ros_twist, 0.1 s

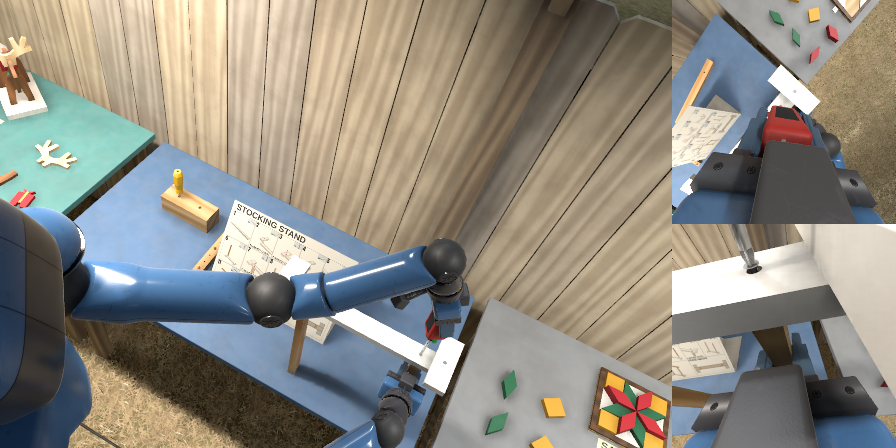R 768 8 318, 70 58 -42, 64 -77 0, 23. L 763 -2 584, 28 -10 -96, -34 -94 0, 46. Base. Camera 208 -369 1544, 35 53 -77, 91 -38 15

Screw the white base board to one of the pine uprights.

right_twist: {linear: {x: 0.000, y: 0.000, z: 0.000}, angular: {x: 0.00, y: 0.00, z: 0.00}}
right_gripper: {position: 0.000}
left_twist: {linear: {x: 0.000, y: -0.001, z: -0.005}, angular: {x: 0.00, y: 0.00, z: 0.00}}
left_gripper: {position: 0.036}
cmd_vel: {linear: {x: 0.000, y: 0.000}, angular: {z: 0.00}}
